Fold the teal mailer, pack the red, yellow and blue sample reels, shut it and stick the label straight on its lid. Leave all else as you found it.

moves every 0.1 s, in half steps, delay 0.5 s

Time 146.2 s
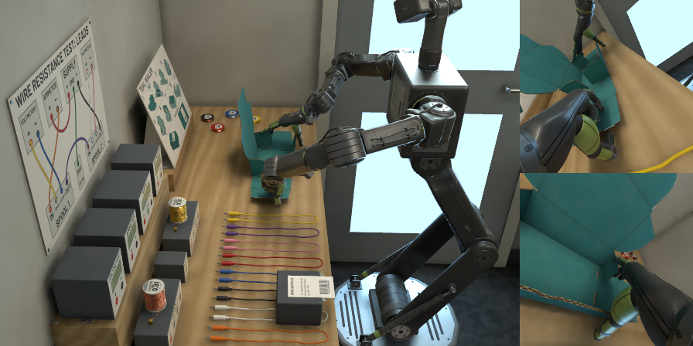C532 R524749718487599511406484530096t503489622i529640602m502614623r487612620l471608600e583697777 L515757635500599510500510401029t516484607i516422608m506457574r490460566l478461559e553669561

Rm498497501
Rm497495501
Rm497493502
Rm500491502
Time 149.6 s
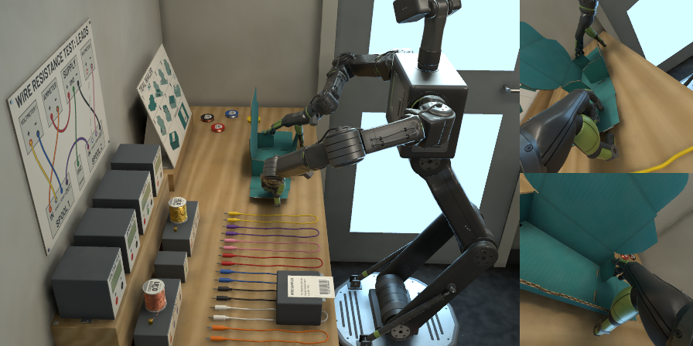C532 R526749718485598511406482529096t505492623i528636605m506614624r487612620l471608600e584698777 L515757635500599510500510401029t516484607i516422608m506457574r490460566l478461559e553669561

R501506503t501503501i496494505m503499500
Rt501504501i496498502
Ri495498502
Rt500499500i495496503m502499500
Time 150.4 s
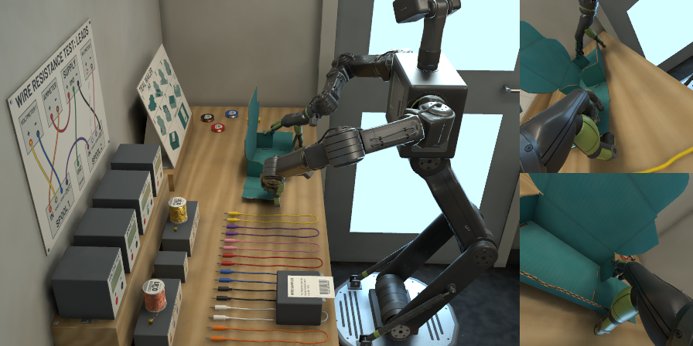C532 R525749718483598512406480529096t505494623i527633608m507611625r487612620l471608600e584699777 L515757635500599510500510401029t516484607i516422608m506457574r490460566l478461559e553669561

R506528506i497486512m502496501
Rm502496501
hold
Rt500501500
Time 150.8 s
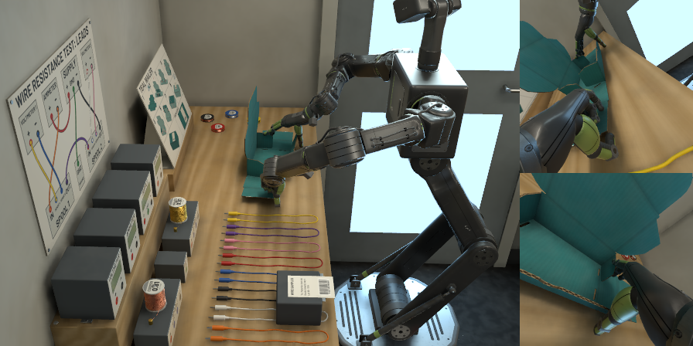C532 R525749717484598511406482529096t505493623i526634607m507612625r487612620l471608600e584698777 L515757635500599510500510401029t516484607i516422608m506457574r490460566l478461559e553669561

R508526507499502480500t501503500
Rt501509502
Rt501507502
Rt501503501
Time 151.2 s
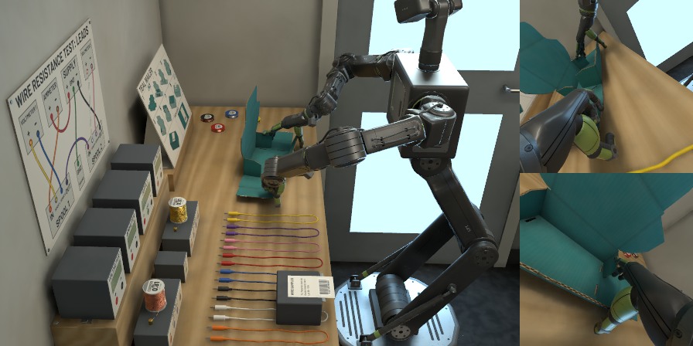C532 R526751717487599510406484530096t505494623i526640601m506612624r487612620l471608600e584699777 L515757635500599510500510401029t516484607i516422608m506457574r490460566l478461559e553669561

Rt500494499
Rt500492498
Rt500493498
hold
hold
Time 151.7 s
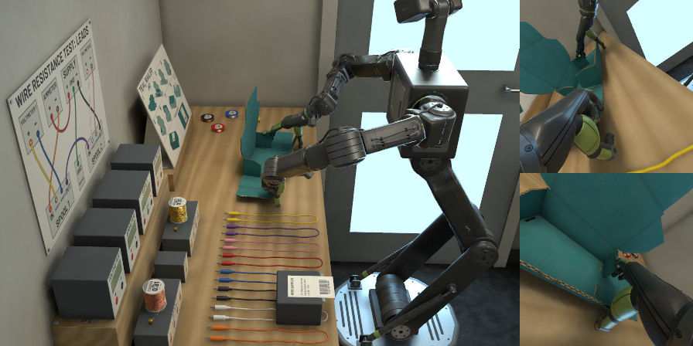C532 R526751718487599510406484530096t506501625i526640601m506612625r487612620l471608600e584699777 L515757635500599510500510401029t516484607i516422608m506457574r490460566l478461559e553669561

hold
hold
hold
R509528505
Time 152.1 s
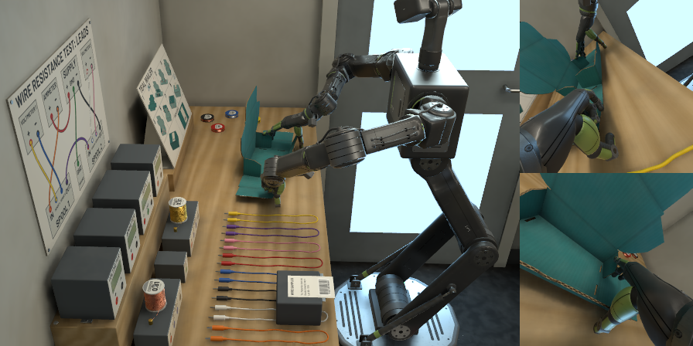C532 R526751718487599510406484530096t506494623i526640601m506611625r487612620l471608600e584699777 L515757635500599510500510401029t516484607i516422608m506457574r490460566l478461559e553669561

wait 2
Rt499495499
Rt499500500
Rt501516503
Rt502523504
Rt502518503
Rt501511502
Rt500503501
hold
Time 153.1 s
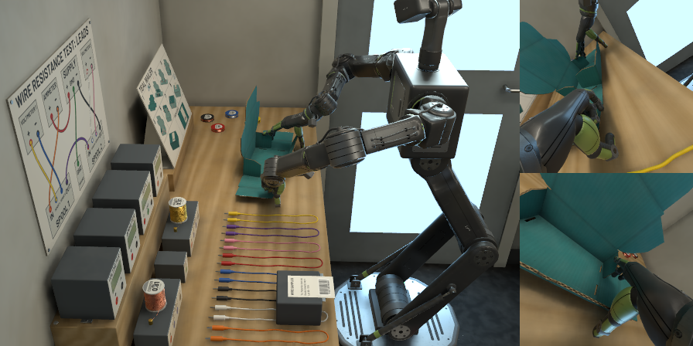C532 R526751718486599511406484530096t506490622i526640601m506611625r487612620l471608600e584699777 L515757635500599510500510401029t516484607i516422608m506457574r490460566l478461559e553669561

hold
Rt499492499
Rt500495499
hold
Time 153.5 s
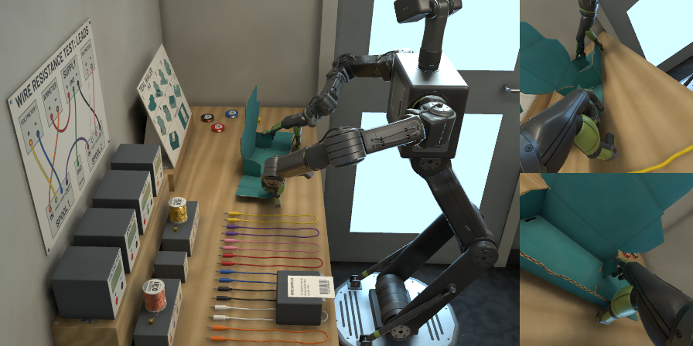C532 R526751717487599510406484530096t507511626i526640601m506611625r487612620l471608600e584699777 L515757635500599510500510401029t516484607i516422608m506457574r490460566l478461559e553669561

Rt501500499
hold
hold
hold
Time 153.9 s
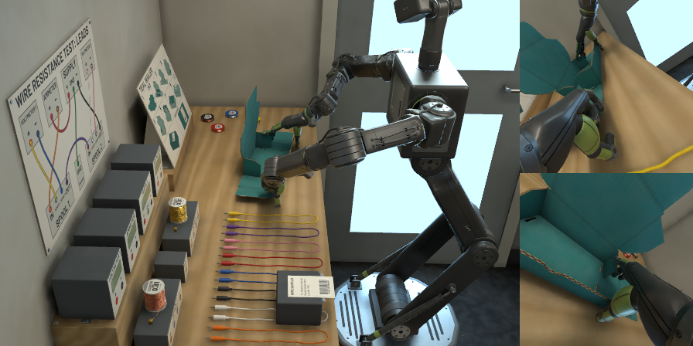C532 R526751718487599510406484530096t506508627i526640601m506611625r487612620l471608600e584699777 L515757635500599510500510401029t516484607i516422608m506457574r490460566l478461559e553669561

hold
hold
Rt498491498
Rt500499500
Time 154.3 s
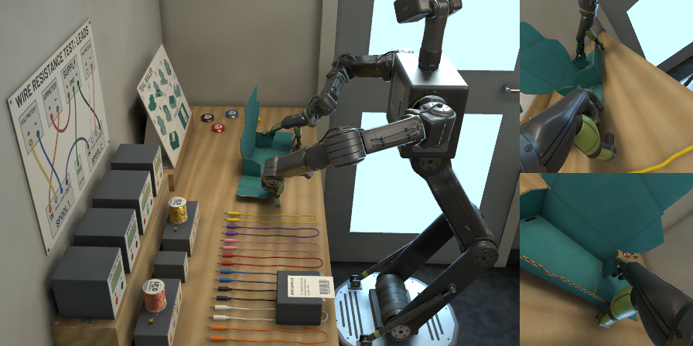C532 R526751718486599511406484530096t507507626i526640601m506611625r487612620l471608600e584699777 L515757635500599510500510401029t516484607i516422608m506457574r490460566l478461559e553669561

Rt502520502
Rt503525502
Rt505530499
Rt507531494
Rt508530492
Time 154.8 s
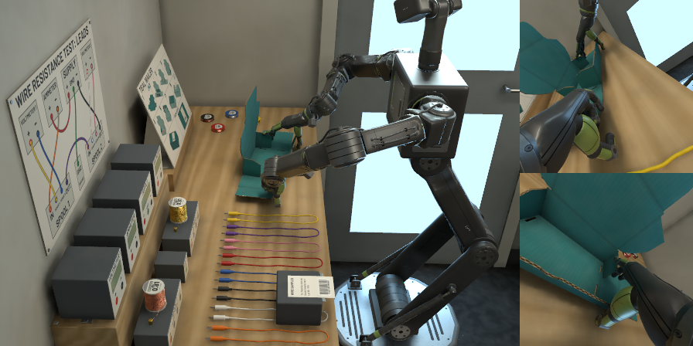C532 R526751718486599511406484530096t507503625i526640601m506611625r487612620l471608600e584699777 L515757635500599510500510401029t516484607i516422608m506457574r490460566l478461559e553669561

Rt509529491
Rt511527490i497484515
Rt512527489
Rt508523486
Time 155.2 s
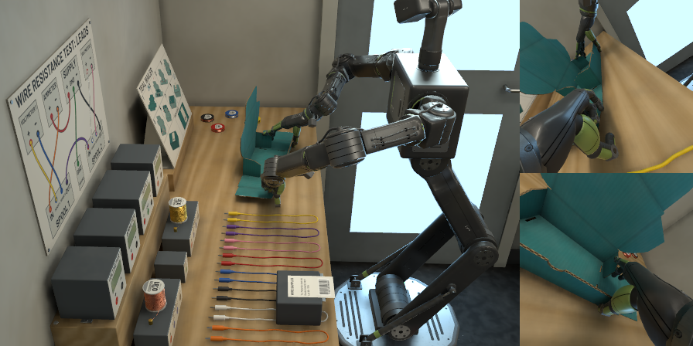C532 R526751718487599510406484530083t510528626i526641600m506611625r487612620l471608600e584699777 L515757635500599510500510401029t516484607i516422608m506457574r490460566l478461559e553669561

Rt500512491
Rt497507493
Rt497501496
Rt495499499
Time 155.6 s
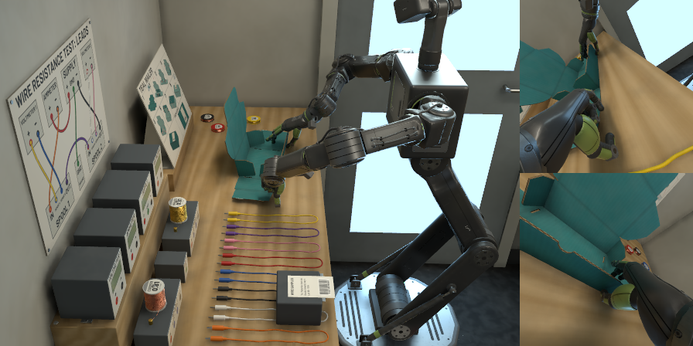C532 R527754718492599510405489530047t520556618i524628612m508610625r487612620l471607600e584699776 L515757635500599510500510401029t516484607i516422608m506457574r490460566l478461559e553669561

R502496501t493499500
Rt493499501
Rt496498501
Rt498497502
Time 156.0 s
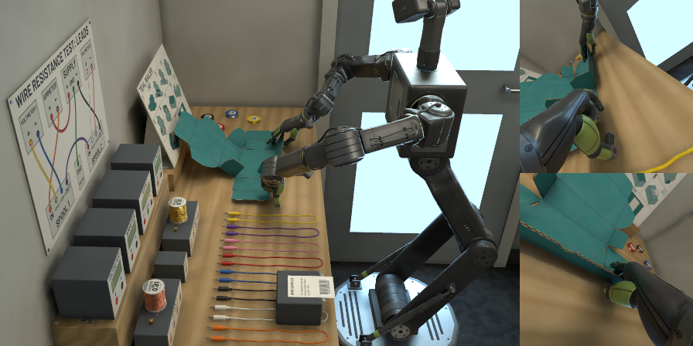C532 R527755718495599509405492531031t521572607i524626614m508609625r487612620l471607600e584699776 L515757636500599510500510401029t516484607i516422608m506457574r490460566l478461559e553669561

Rt499497503
R504488499498502493500t498497503 L503472497
R506470500494502481500t498497503 L506428496
R507466498492502480500t498496503 L501422496504494495500
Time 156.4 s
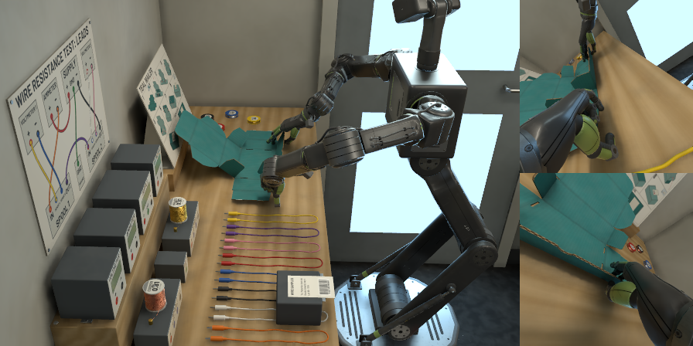C532 R527754718495599509405493531032t514570607i524626614m508609625r487612620l471607600e584699777 L514757636500599510500510401029t516484607i516422608m506457574r490460566l478461559e553669561

Rt498497503 L491454501507484486500
Rt499497503 L480486503512478479500
L476496506513476477500
R500498500t499499501 L477496505513476477500
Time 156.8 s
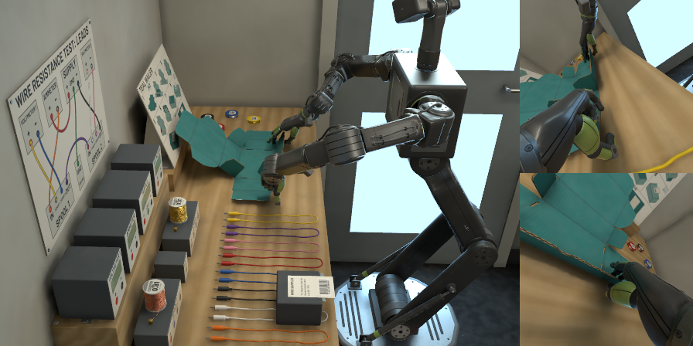C532 R527753718497600509405495531036t512567610i524626614m508609625r487612620l471607601e584698777 L515755635500599510500510401029t516484607i516422608m506457574r490460566l478461559e554668560

Rt499500500 L477496505513476477500
Rt500501499 L480496503513476477500
Rt501502499 L479494505512476479500
Rt502502498 L478496503512474479500
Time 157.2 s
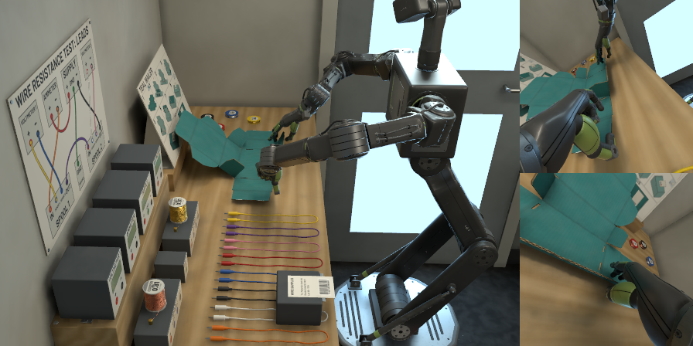C532 R529749718506600505405504532040t510562614i524626614m508609625r487612620l471607601e583696777 L512744636509598517514516402029t516484607i516422608m506457574r490460566l478461559e555663559

Rt502502498 L478498503513474477500
Rt501502498 L480498503513476477500
Rt501502498 L479496505512476479500
L479496505512474479500
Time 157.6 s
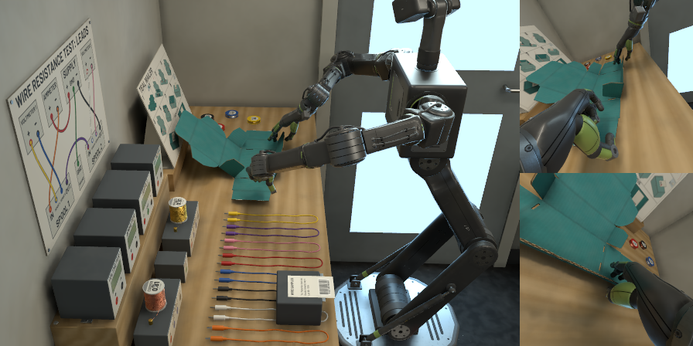C532 R528749718506600505405504532040t509563614i524626614m508609625r487612620l471606601e583696777 L508743637523593529534520408029t516484607i516422608m506457574r490460566l478461559e554668560

R503498499 L480496503512476479500
Rt499500500 L482496504512476479500
Rt499499501 L482496504512476479500
Rt500498502 L482498504513476477500
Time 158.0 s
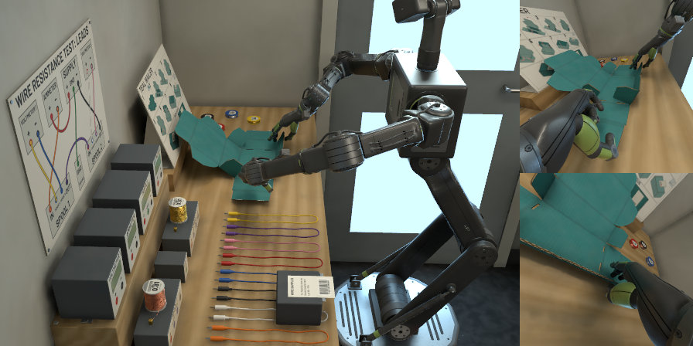C532 R528749718506600505405504532037t511565612i524626614m508609625r487612620l471606601e583696777 L503743639532585542554520419029t516484607i516422608m506457574r490460566l478461559e553672561

Rt500498502 L480498503514474478500
Rt499498502 L480496503514474478500
L480496503512474479500
Rt499499501 L486496503508482484500
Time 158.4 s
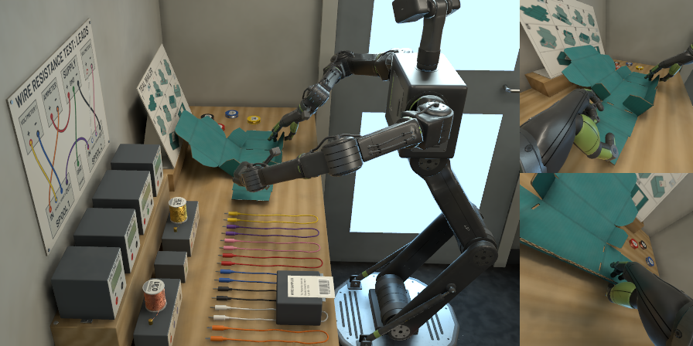C532 R528749718506600505405504532036t511566611i524626614m508609625r487612620l471606601e583696777 L498742641536575556572516432029t516484607i516422608m506457574r490460566l478461559e553675562

L497498503505492491500
hold
Rt500500499 L503498499
Rt500501499
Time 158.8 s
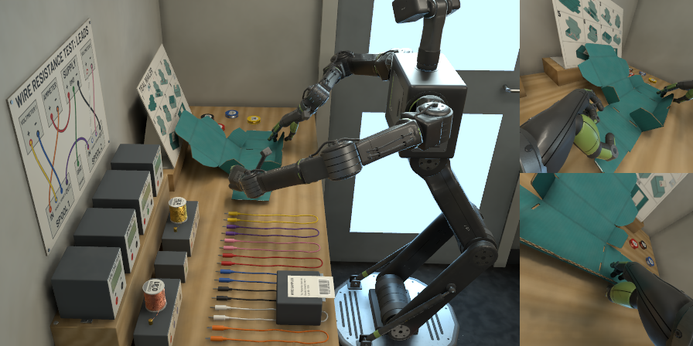C532 R528749718506600505405504532039t511564613i524626614m508609625r487612620l471606601e583696777 L493741642536562570585509449029t516484607i516422608m506457574r490460566l478461559e553679562

Rt501502499
Rt502502498
R500500500t501501499 L505496498
hold
Rt501501500
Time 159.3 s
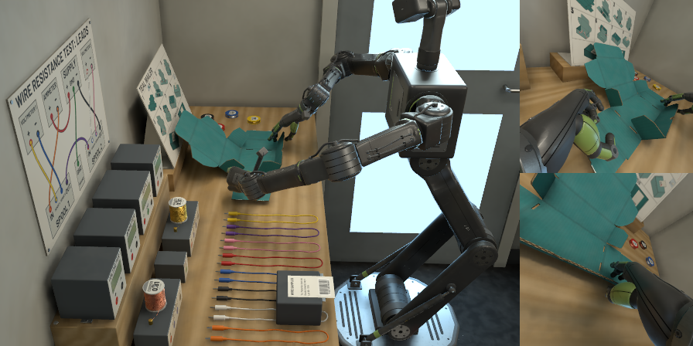C532 R528749718506600505405504532039t510564613i524626614m508609625r487612620l471606601e583696777 L492741643535557574589505454029t516484607i516422608m506457574r490460566l478461559e553680562

Rt501500500
Rt499499501
Rt499489505i499495503m499499500r500499500l500501500
Rt502467511i498488507m497498500r501497501l501499501
Rt504458511r501496501
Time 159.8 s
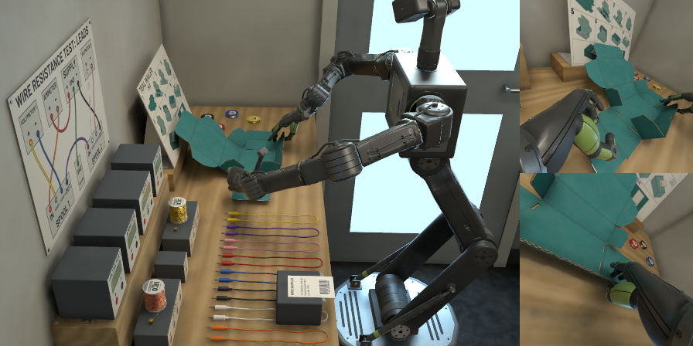C532 R528750718506600505405504532037t512565612i524626614m508609625r487612620l471606601e583696777 L492741642535557574589505454029t516484607i516422608m506457574r490460566l478461559e553680562

Rt502455508i499490505m498498500
Rt500457503i499491504m499499500r500498501
Rt500467499i499493503m499499500l501501500
Rt499478497r500499500
Rt501490497i500498501r500499500
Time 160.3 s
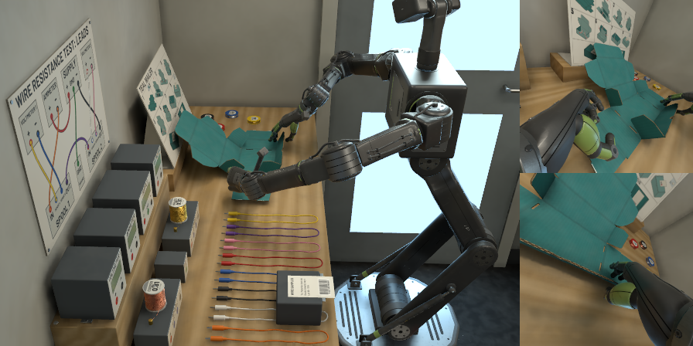C532 R528750718506600505405504532046t512553618i523621617m507608625r487611620l471606601e583696777 L492741642535557574589505454029t516484607i516422608m506457574r490460566l478461559e553680562

Rt501495499
hold
Lt501504504i500493503m500499505r500500501
Lt502517511i500477506m498488524r499499515l501501507
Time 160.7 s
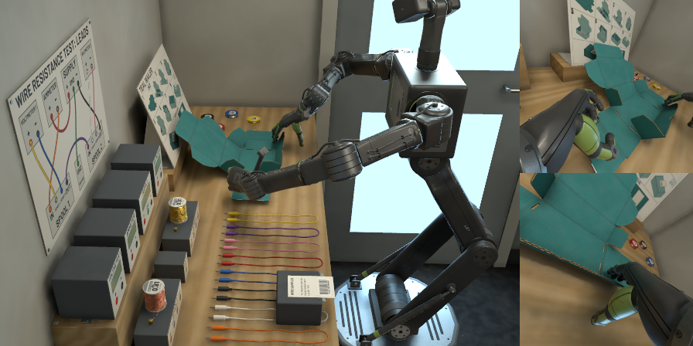C532 R528750718506600505405504532094t514498626i521608623m505607625r487608622l472602603e583696777 L492741642535557574589505454029t516484607i516422608m506457574r490460566l478461559e553680562

Lt501532511i503460503m497454540r496476541l499494529
Lt499543499i505461497m498423529r495436545l495461544
Lt496536489i505475494m500427507r497413520l490421522
Lt498520487i503487494l490426497
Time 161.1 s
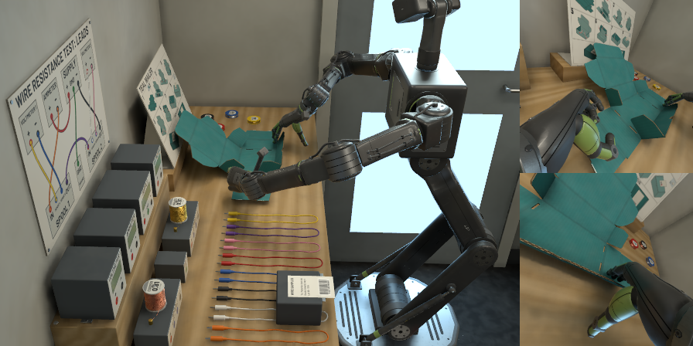C532 R528750718506600505405504532096t515488623i521606624m504606625r488607622l472604602e583696777 L492741642535557574589505454030t516484607i516422608m506457574r490460566l478461559e553680562

Lr502470489l496455478
Lm500496498r502492494l500485486
Li500499500r501497498l501494493 B501500500
B507500500
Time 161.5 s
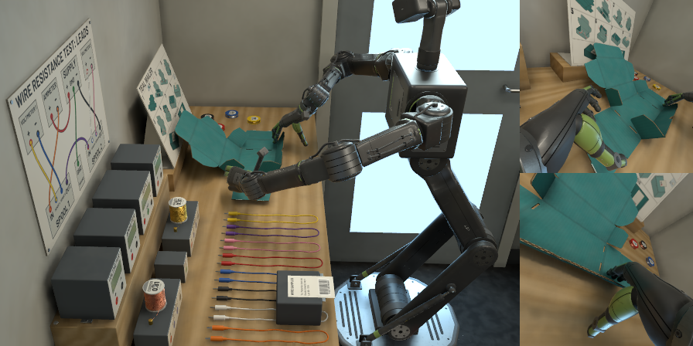C532 R528750718506600505405504532096t515488623i521606624m504606625r488607622l472604602e583696777 L492741642535557574589505454096t516524617i519379611m503397617r486418615l474440601e553680562

R500498500 B518500500
R496500501501500498500 B525500500
B523500500
B512500500
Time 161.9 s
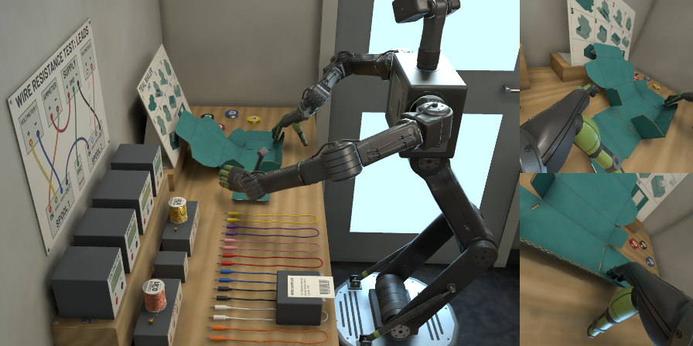C532 R528750718506600505405504532096t515488623i521606624m504606625r488607622l472604602e583696777 L492741642535557574589505454096t515536606i521370607m504370608r487370605l469376585e553680562

hold
hold
hold
hold
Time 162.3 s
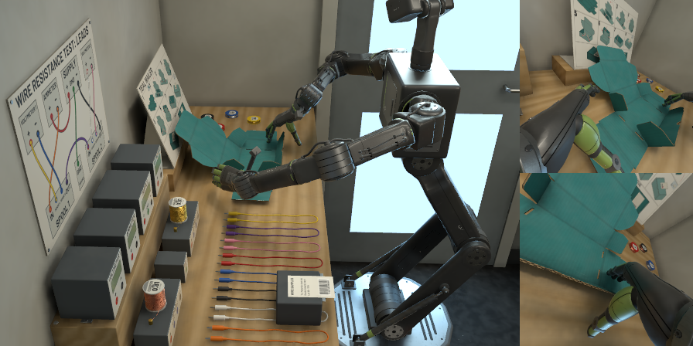C532 R520750719507600506405505532096t515488623i521606624m504606625r488607622l472604602e576696777 L484741643535557574589505454096t515536606i521370607m504370608r487369605l470377586e546680562

hold
hold
hold
hold
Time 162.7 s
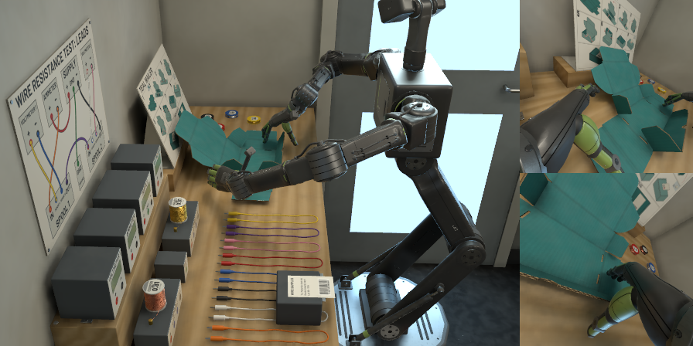C532 R519749719507600506405504532096t515488623i521606624m504606625r488607622l472604602e574696777 L483740643535557574589505454096t515536606i521370607m504370608r487369605l470377586e544679561

hold
R499500478497490503500 L497524520500498500500
R491502459494480506500 L490550541500496500500
R488504451493478508500 L493548544
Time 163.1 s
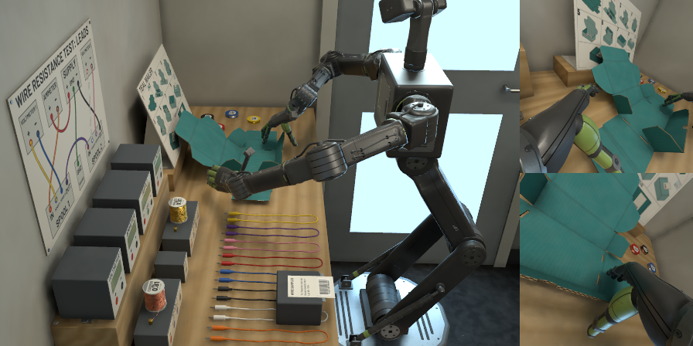C532 R518750719507600506405505532096t515488623i521606624m504606625r488607622l472604602e573696777 L482741643536557574589505454096t515536606i521370607m504370608r487369605l470377586e543680562

R488502449490476509500 L497532537
R491502448494474506500 L501526532
R492502446497474501500 L502522530
R490502445500474500500 L502514518
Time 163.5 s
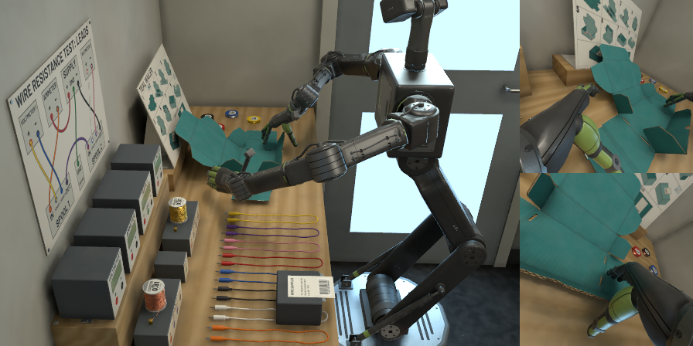C532 R518750715505600504404504527096t515488623i521606624m504606625r488607622l472604602e573696777 L482745646535557574589505455096t515536606i521370607m504370608r487369605l470377586e543682564

R490502445499472502500e472502477
R490508452499476502500
R491512459500482500500 L503496499
R496508475500490500500
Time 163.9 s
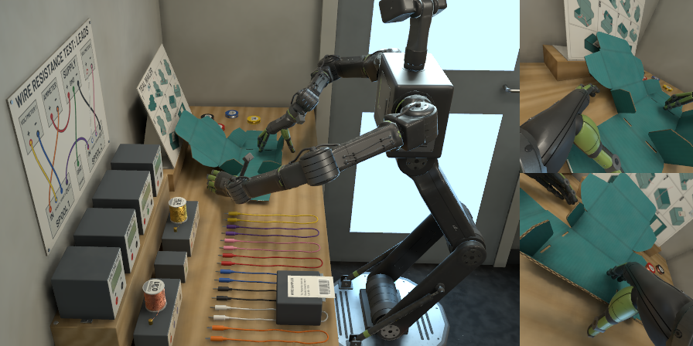C532 R515751704500600500400500509096t515488623i521606624m504606625r488607622l472604602e571699774 L481752654534557575589505455096t515536606i521370607m504370608r487369605l470377586e540689571

hold
hold
hold
hold
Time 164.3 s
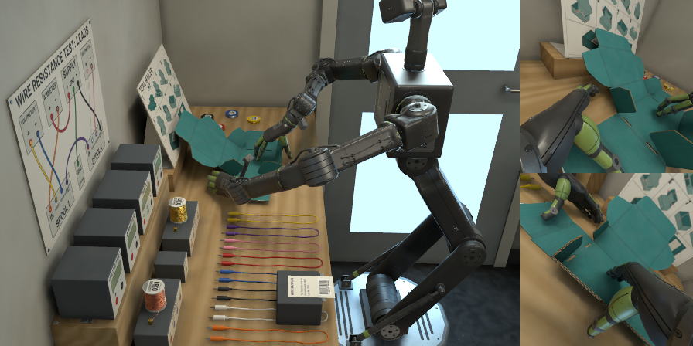C532 R512753693500600500401500490096t515488623i521606624m504606625r488607622l472604602e565700769 L481754655534557575589505455096t515536606i521370607m504370608r487369605l470377586e540691573

R503500499
R503508499
R503518499
R502518501
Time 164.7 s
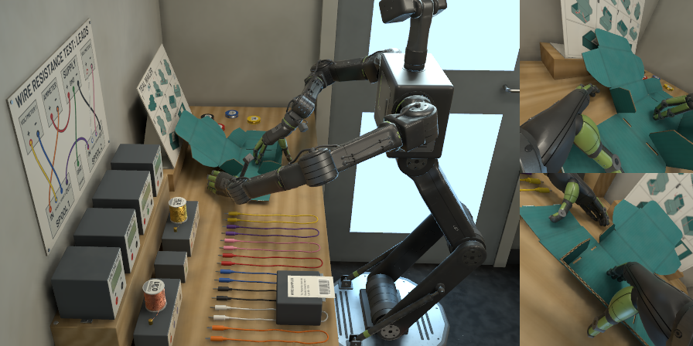C532 R512753691500600500401500487096t515488623i521606624m504606625r487607622l472604602e563701767 L481754655534557575589505455096t515536606i521370607m504370608r487369605l470377586e540690573

R504518499
R504520499
R502522501m500501501
R502520501
hold
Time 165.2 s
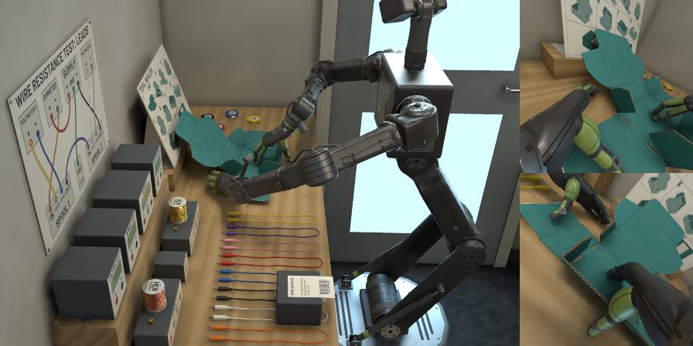C532 R512755691499600500401499487096t515488623i521606624m504606625r488607622l472604602e564702767 L480754655534557575589505455096t515536606i521370607m504370608r487369605l470377586e540690573

Rm500502502
hold
L501498503
R506524502m501504502 L500498517
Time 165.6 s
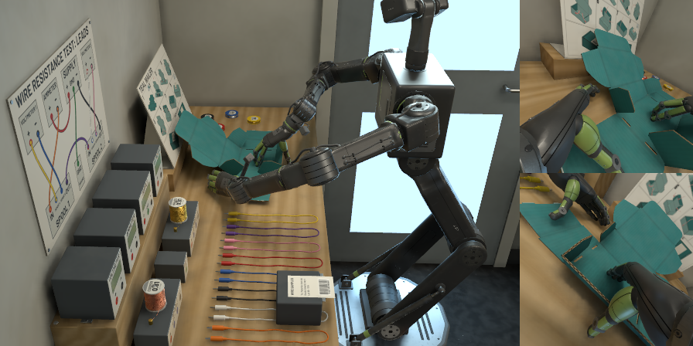C532 R512756691496600500401496487096t515488623i521606624m504605624r488607622l472604602e564703767 L481753655534557575589505455096t515536606i521370607m504370608r487369605l470377586e540691573

R506526502 L501498534500502500500
R506526502 L503498539
R506528502m501505502 L506498536
L511494527
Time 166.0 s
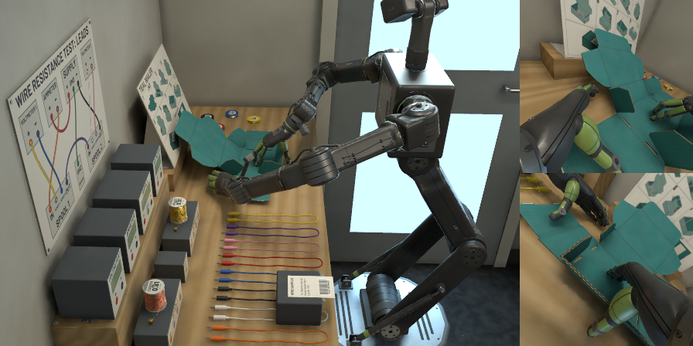C532 R512756691495600500401495487096t515488623i521606624m504604625r488607622l472604602e564703767 L481753655534557575589505455096t515536606i521370607m504370608r487369605l470377586e540691574

Rt501501500 L517488523501500503500
R506528502t501502501m501497502 L524488517502498505500i502500499
L531490515502498507500i503500500
Rm501495502 L532492511502498505500i504500500
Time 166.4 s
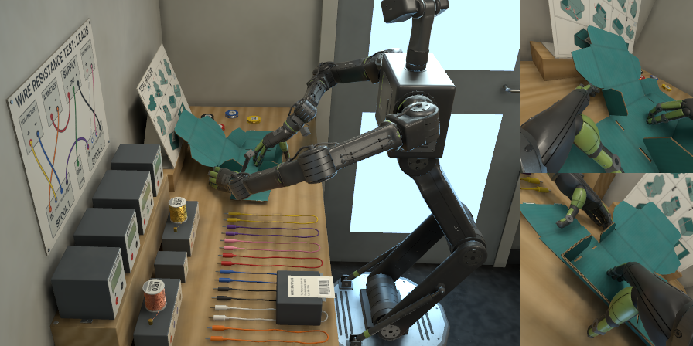C532 R511756691494600499401494487096t515487623i521606624m504609625r488607622l472604602e565704767 L482753662535557574589505455096t515536606i520371607m504370608r487369605l470377586e538691577

Rt502503501m501494502 L531492509502498505500i504501501
Rm501493502 L531496507502498505500
Rm502492503 L531500507502498505500i504503503
Rt502504501m502492503 L529500508i504503503
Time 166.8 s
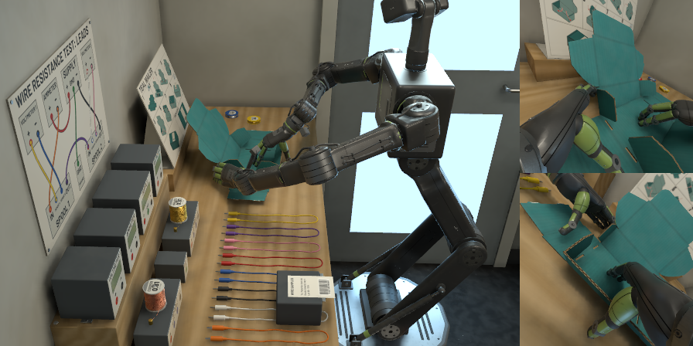C532 R511756691494600500401494487096t515486622i521606624m504611625r488607622l472604602e565704767 L486752666532557576590507457096t515536606i519370606m504370608r487369605l470377586e539691575

R509528503t502505502m502491503 L525500507499500502500i504504504
Rm502490503 L517500506i504505504
Rt502506502m502489503 Li503506505
Rm502488504
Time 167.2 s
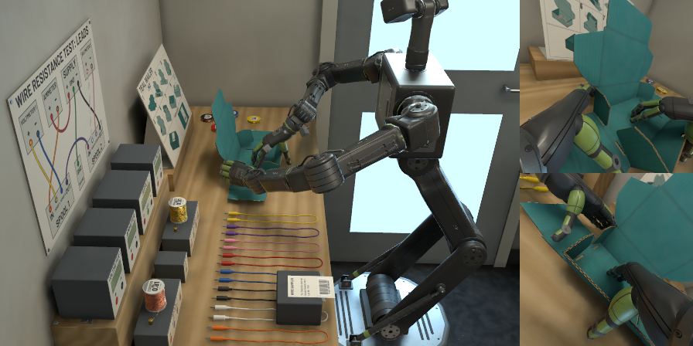C532 R511756691494600500401494487096t515486622i521606624m503611624r488607622l472604602e565704767 L491750667527557578591511461096t515536606i520368605m504370608r487369605l470377586e542693569

R510530501t502506502m502488504 Li503506505
Rm502487504 Li503506504
Rt501507502m502486503 L502504507499500502500
L497508509501496503500
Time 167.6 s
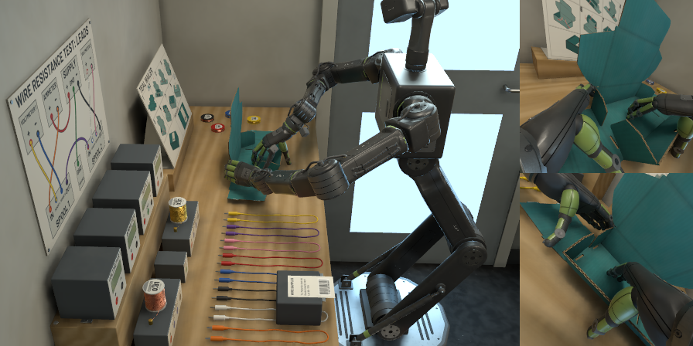C532 R511756691494600500401494487096t515486622i521606624m504611624r488607622l472604602e565704767 L494750667524557579592513463096t515536606i521368605m504370608r487369605l470377586e545695565

Rt502508502m502485503 L502512513501490504500
Rm502484503 L507512517499484504500i501504503
Rt501509503m501484504 L511510517499482502500i500503503
Rt501509503m501483504 L509508516499484502500i499503502
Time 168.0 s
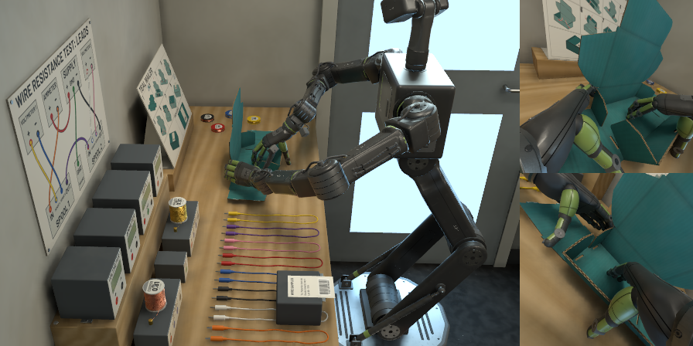C532 R511756691494600500401494488096t515486623i521606624m504610625r488607622l472604602e565704767 L494750667523557579592513463096t515536606i522370607m504370608r487369605l470377586e545695565

R512530502t501510503 L509506516499486502500
Rm502482503 L509504516498488499500i498504503
Rm502481503 L505504515499490497500i499504503
L505504515500492500500t501500500
